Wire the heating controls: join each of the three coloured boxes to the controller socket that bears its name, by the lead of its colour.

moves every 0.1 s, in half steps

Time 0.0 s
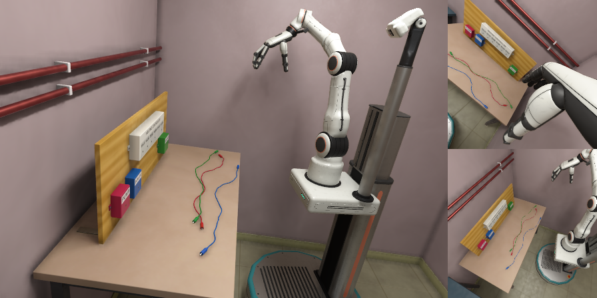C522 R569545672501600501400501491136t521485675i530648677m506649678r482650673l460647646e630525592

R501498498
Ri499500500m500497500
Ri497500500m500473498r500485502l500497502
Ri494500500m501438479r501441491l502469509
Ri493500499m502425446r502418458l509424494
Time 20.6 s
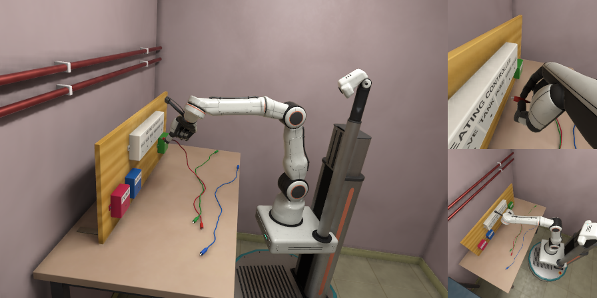C522 R448632588450586507514500599000t525551654i526579656m509564589r486561580l469559573e580582571

R488494504
R481496506
R481496506
R481496506
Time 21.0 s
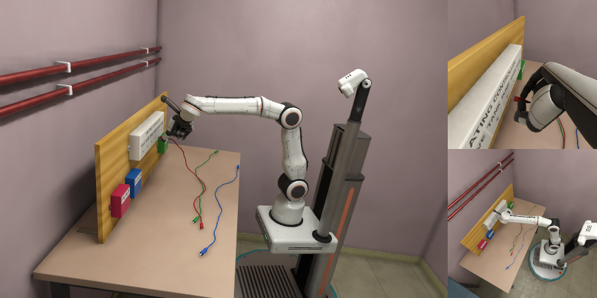C522 R443631589450586507514500599000t525551654i526579656m509564589r486561580l469559573e577583570

R484496503
R487498502
R491498501
R497498503
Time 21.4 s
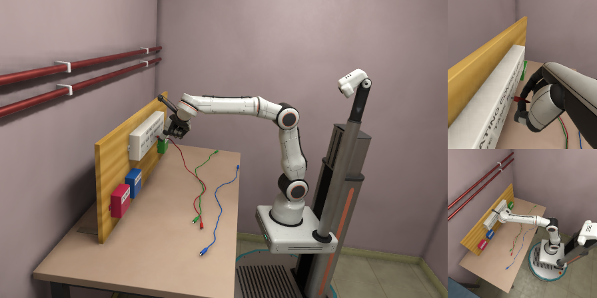C522 R441631589450586507514500599000t524551654i526579656m509564589r486561580l469559573e573584570

R499498502
hold
Rt503509496i501492496
hold
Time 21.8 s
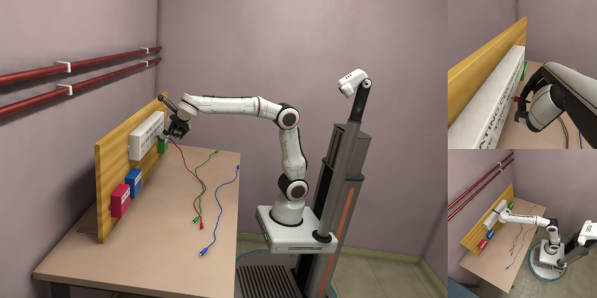C522 R441630589450586507514500599000t524551654i526579656m509564589r486561580l469559573e574584570

Rt504514494i502487493m500499501r499500500
Rt505522489i504480488
R499500502t505523488i505479487
R497500501t505524488i505479487
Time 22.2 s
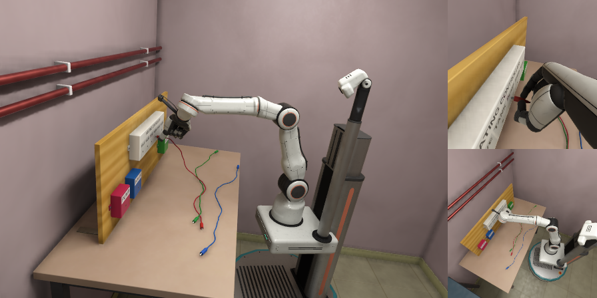C522 R441630589450586507513500599000t525552654i526579656m509563590r485561580l469559573e574584570

Rm500501499
R497500503
R495500502
R493500502
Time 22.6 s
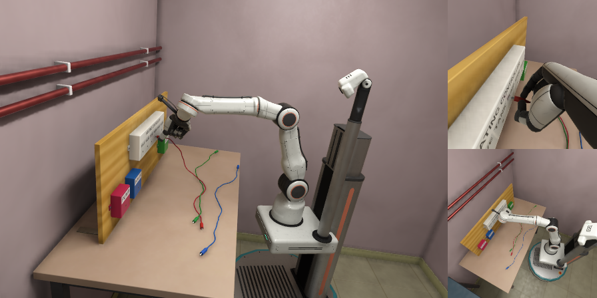C522 R440630589449586507514500599000t524552654i526579656m509564589r485561580l469559573e573584570

R491500501
R489502502
R487502502
R484502503t504523488i505477487r500501499
R482502502
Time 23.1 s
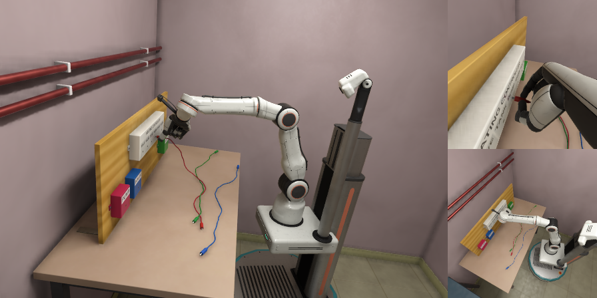C522 R440631589449586507514500599000t523553654i526579656m509564589r485561580l469559573e573584570

R480502503
R478502503501498498500
R476502502
R478502501
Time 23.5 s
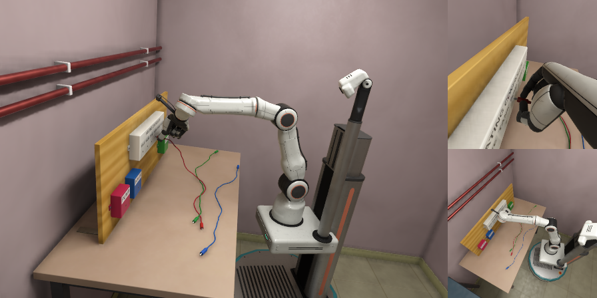C522 R438631589449586507513500599000t520553654i526580658m509564589r486561579l469559572e571585570

R487502502
hold
hold
hold
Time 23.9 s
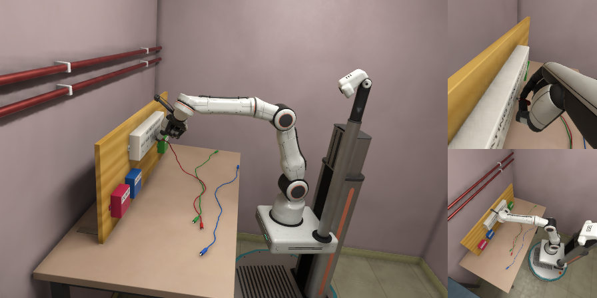C522 R437631589450586507513500599000t521553654i526579657m509564589r486561579l469559572e570585570

hold
hold
R504500501
R513500500t505518490i505480487
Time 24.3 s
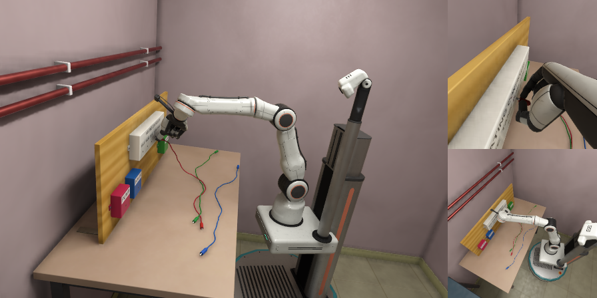C522 R437631589449586507513500599000t522553654i526579657m509564589r486561579l469559572e571585570

R519500500t503515492i504483489
R524500498t502512494i503487492m500500499r500501499l500501499
R526498499t501507497i502491495m500501497r500501497l500501498
R526498499t501504498i501494496m500501498r500501498
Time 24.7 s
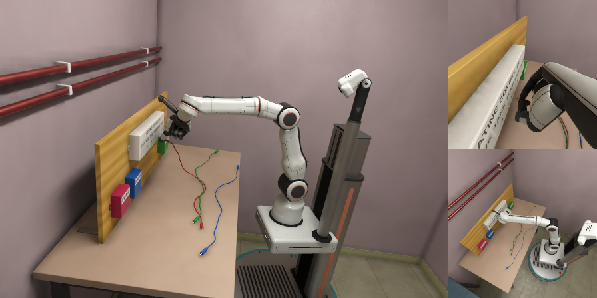C522 R441631589450586507513500599000t523552654i526579657m509564588r486562579l468560572e575583570

Ri501495497
R506498500m500499502r500500501l501500501
hold
Rt500504498l501499501
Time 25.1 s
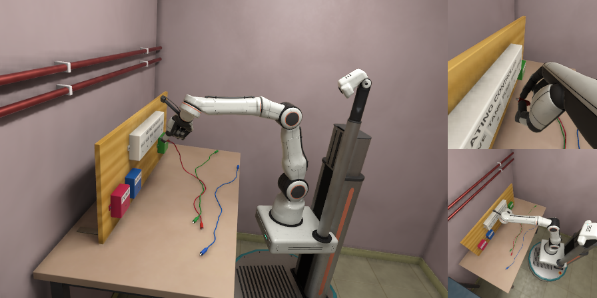C522 R443631589450586507513500599000t523551654i526579657m509564588r486562578l468560571e576583570

hold
hold
hold
R503498499
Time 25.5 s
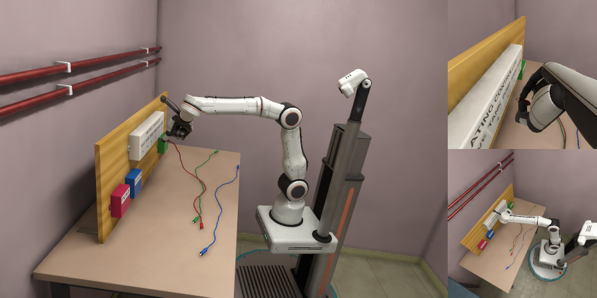C522 R443631589450586507513500599000t522551654i526579657m509564588r486562579l469559572e576583570

hold
hold
hold
R525502507501500503500
R548510520502502507500
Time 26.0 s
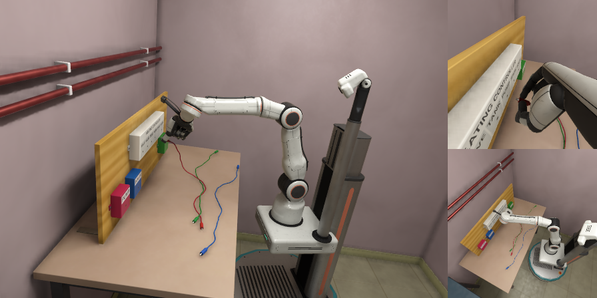C522 R445632589450586507513500599000t522551654i526579657m509564588r486562579l469559572e578582571

R553520547503504514500t501505498m500500501r499500501
R545536576505506521500t501506497i501494496
R530546594506508525500t501507497i501493496
R518548598506508525500t501508497i501492496
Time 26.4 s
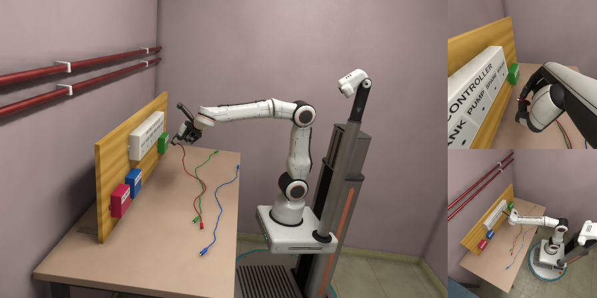C522 R453638604437577512517499599000t522551654i526579657m509564589r485562580l469559572e593580574

R516550597507506522500t501509496i502491495
R522554597508504520500t501510496
R531554592505502515500
R538556590504500508500r500500499
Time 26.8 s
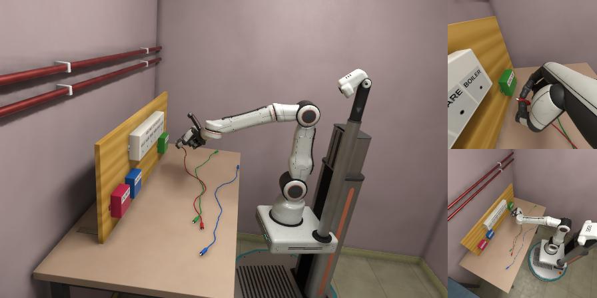C522 R457649624427567515518497598000t522552654i527579657m509564589r485562580l469559572e598579575

R545556588501498498500
R545556582497496490500
R544556584495494483500
R539558586497494478500
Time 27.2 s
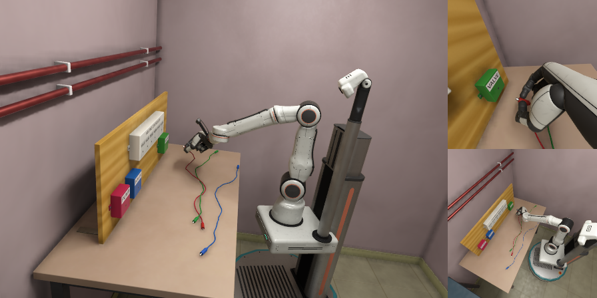C522 R466663642431571511514498599000t522552654i527579657m509564589r485561579l469559572e600579575

R533560584496496475500
R528566580495496473500
R522576568496496477500
R518580551498498482500
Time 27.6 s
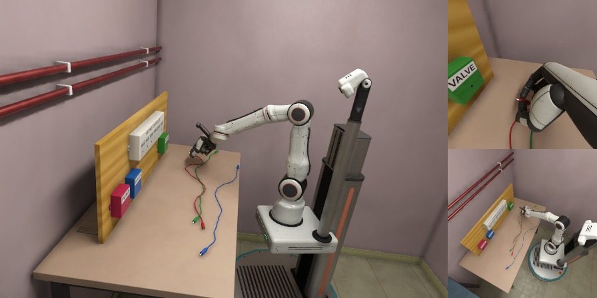C522 R473678658444583505509500600000t522552654i527579657m509564589r485561579l469559572e591580580

R513572530500500489500
R506552513501500496500
R502528505
hold
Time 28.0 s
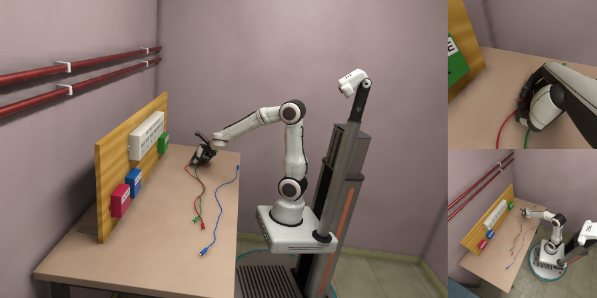C522 R475690662448585504508500600000t522552654i527579657m509564589r485561579l469559572e584581584

R500498500t504510496i501489495
Rt503507497i500492496m500500499
Rt503504498i500495497
R500500500
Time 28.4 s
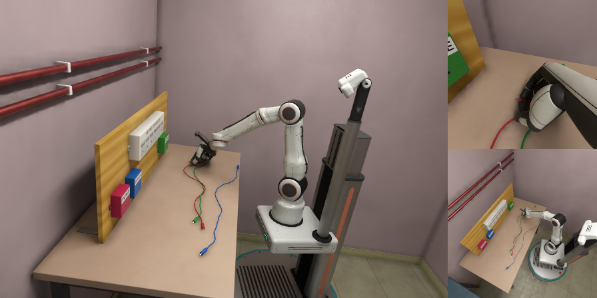C522 R475690662448585504508500600000t523552654i526579657m509564589r485561579l469559572e584581584

R500502500
R500504500m500500501
R502506501
R503506499
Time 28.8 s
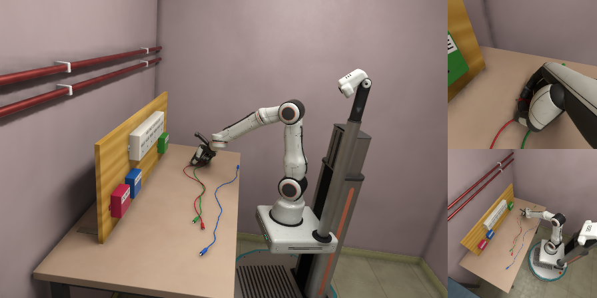C522 R475691662448585504508500600000t524551654i526579657m509564589r485561579l469559572e584581584

R501506498
R500498500t500505498i501494497
Rt500506498i501493497
hold
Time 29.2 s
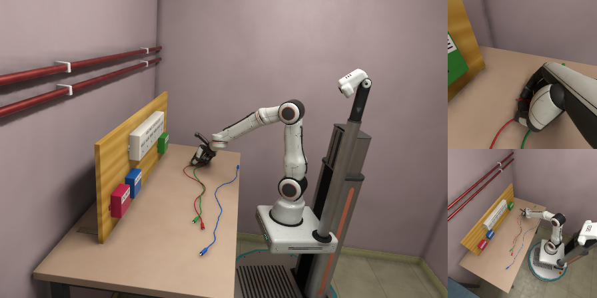C522 R475691662448585504508500600000t524551654i526579657m509564589r485561579l469559572e584581584

hold
hold
hold
R501500498
Rt500503499i500497499
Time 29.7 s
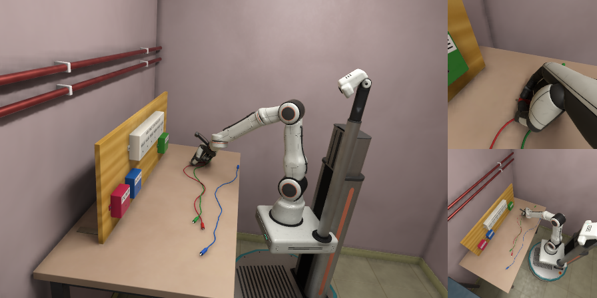C522 R475691662448585504508500600000t523551654i526579657m509564589r485561579l469559572e584581584

Rt500499500i500501500
hold
Rt500498500i500502500
Rt500497500i500502500
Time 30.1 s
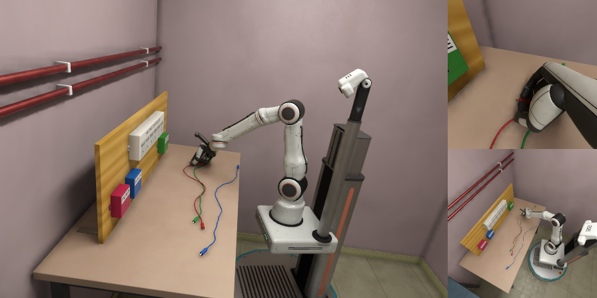C522 R475691662448585504508500600002t523550654i526581657m509564589r485561579l469559572e584581584

Rt500496500i500503500
Rt501491500i499510499m500498506r500499502l500499502
Rt501493500m500497510r500497509l501497507
Rt501496500m500498511r500498506l501498505
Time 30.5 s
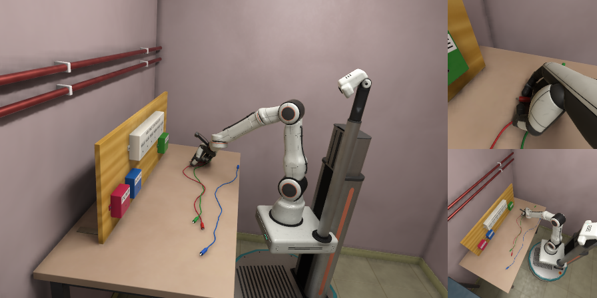C522 R475691662448585504508500600013t524542654i525591657m509561598r486559585l469557576e583581584

Rm499500508r501496506l501498508
Rm499501505r500497505
Rt500501500m500501503l501499505
Rm500500502r500500503
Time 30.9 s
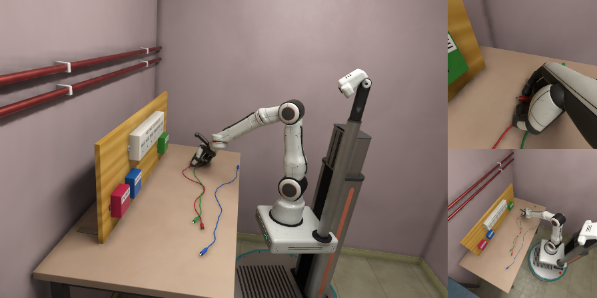C522 R475691662448585504508500600014t525541654i525592657m509562604r486556591l469555583e583581584

Rr500501502l501500502
Rr500501502
Rr500501502
hold
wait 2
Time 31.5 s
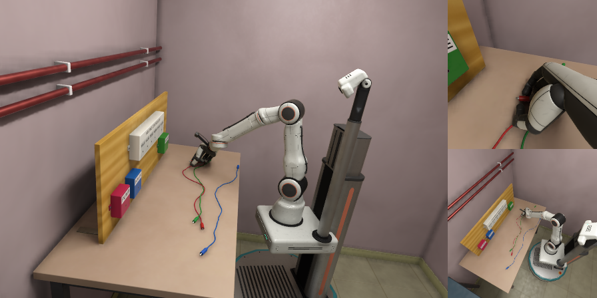C522 R475691662448585504508500600014t525542654i525592657m509562605r486557594l470555585e583581584

hold
hold
R503474499
R509450499
R535444498
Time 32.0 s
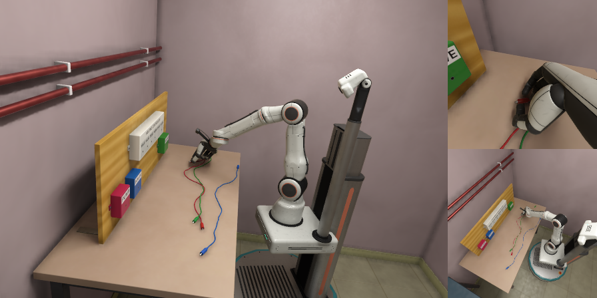C522 R476685662448585504508500600014t525542654i525592657m509562605r486557594l470555585e587581583

R558460493500502500500
R553478494500502500500
R534498493499500497500
hold
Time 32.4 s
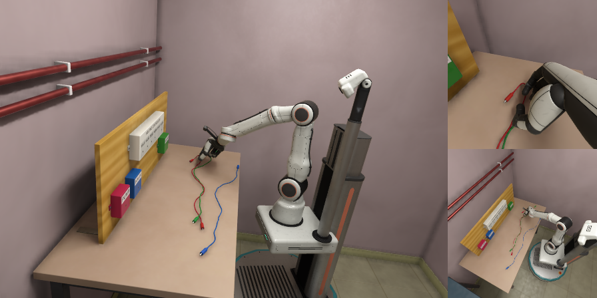C522 R486681661449586505509500600014t525542654i525592657m509562605r486557594l470555585e596579577

R504504499
hold
R501500498
R500498500
R500494506494506498500
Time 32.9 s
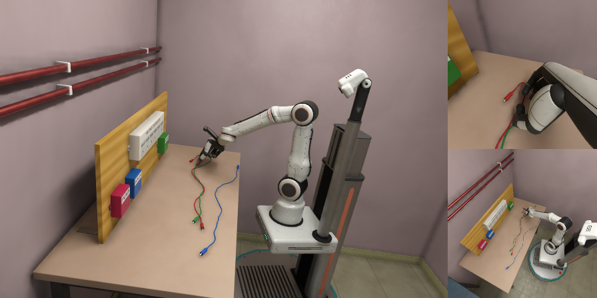C522 R486682661449586504509500600014t525542654i525592657m509562605r486557594l470555585e596579577

R499490515488512498500
R496486524481516500500
R496486528475518499500
R493482531470520502500
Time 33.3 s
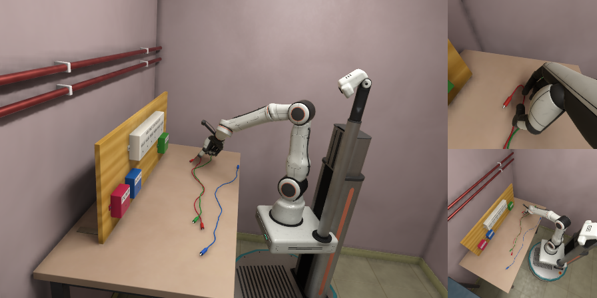C522 R485679665450586499520513597014t525542654i525592657m509562605r486557594l470555585e593580580

R491480531469518504500
R485480529468512506500
R479480524469504510500
R471482515474492514500
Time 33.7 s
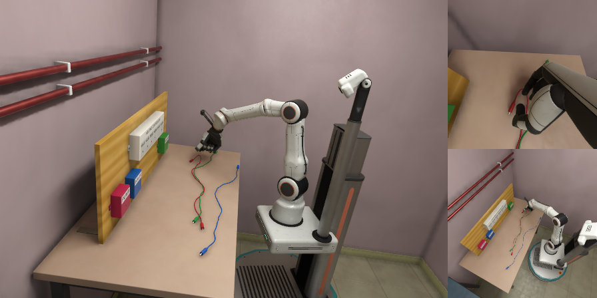C522 R482675670445582483528538588014t525542654i525592657m509562605r486557594l470555585e586581587

R467484503479480516500
R467490492488472515500
R468494488495466515500
R474496489502466513500
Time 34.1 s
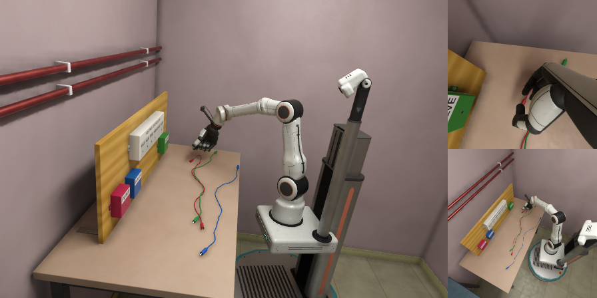C522 R474673668443573463507549587014t525542654i525592657m509562605r486557594l470555585e583583592

R481498493505466510500
R487500495505464508500
R491502501508464507500
R498504506511466506500
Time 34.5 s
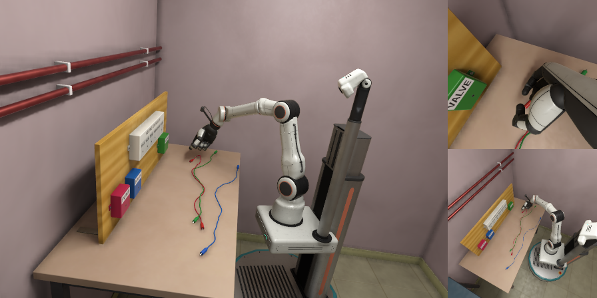C522 R471673667450572451480546587014t525542654i525592657m509562605r486557594l470555585e580584597

R502504507513468505500
R507506511515468505500
R510504512517468506500
R514506516519468507500
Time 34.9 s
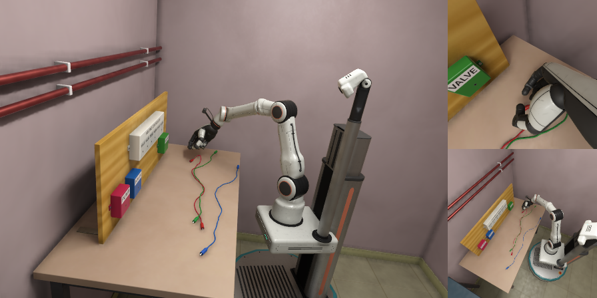C522 R472674669460576448457535583014t525542654i525592657m509562605r486557594l470555585e579586601

R515506518521470507500
R518506519521470507500
R521506518520472509500
R519508518520472509500
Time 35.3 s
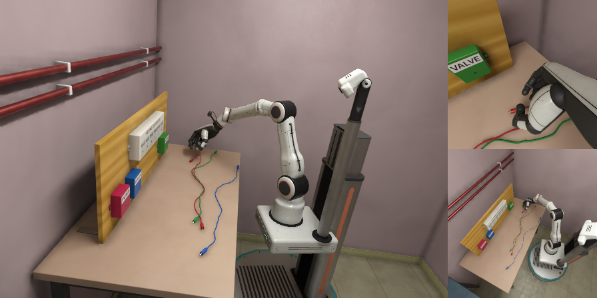C522 R476676674468581451437520575014t525542654i525592657m509562605r486557594l470555585e579587604

R519510518520472509500
R518512515517472511500
R517514512515474512500
R513518505511480510500
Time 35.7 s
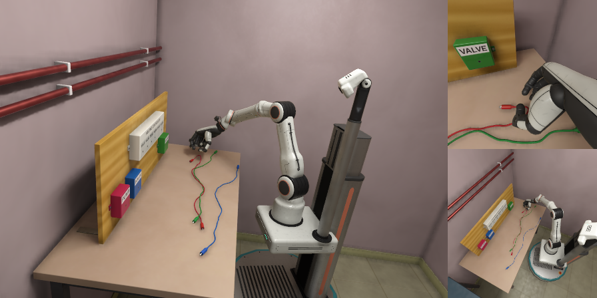C522 R480679677471585456422505562014t525542654i525592657m509562605r486557594l470555585e579588608

R508518501508488507500
R503512497505494504500
hold
hold
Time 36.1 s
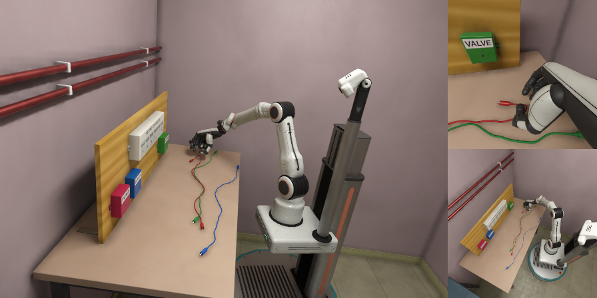C522 R480682678471586458418500557014t525542654i525592657m509562605r486557594l470555585e579589609

hold
hold
hold
R501498496
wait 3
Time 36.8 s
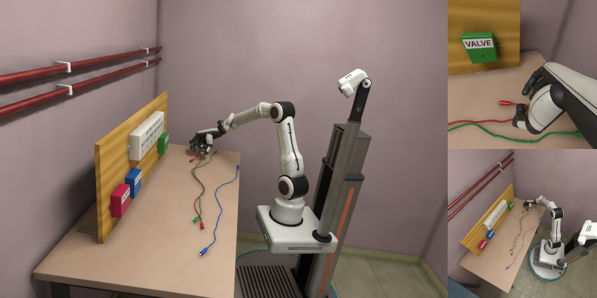C522 R481682677471586458418500557014t525542654i525592657m509562605r486557594l470555585e579589609

R492504487
R485512476
R478520467
R475524463500498500500
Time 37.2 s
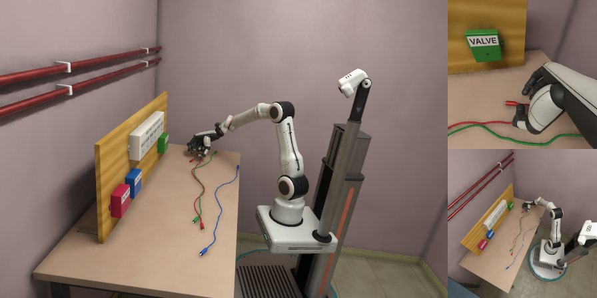C522 R477685672471586458418500557014t525542654i525592657m509562605r486557594l470555585e578589608

R480528467
R488532474
R495528485
R496518492
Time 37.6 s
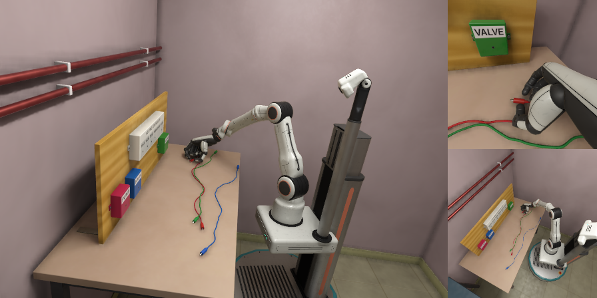C522 R474691668471586458417500556014t525542654i525592657m509562605r486557594l470555585e576589608

R499508496
hold
hold
hold
Rt500504500i500495500
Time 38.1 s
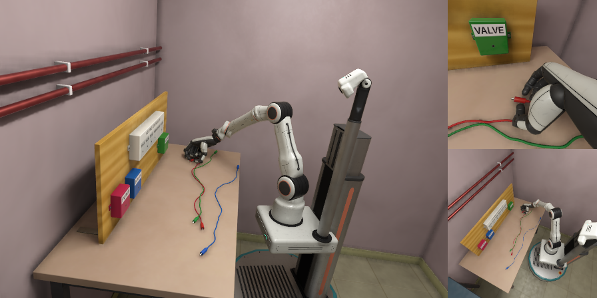C522 R474692668471586458417500556013t525542654i525592656m509562605r486557594l470555585e576589608

hold
Rt500504500i500495500
Ri501495500
Rt500502500i501495500
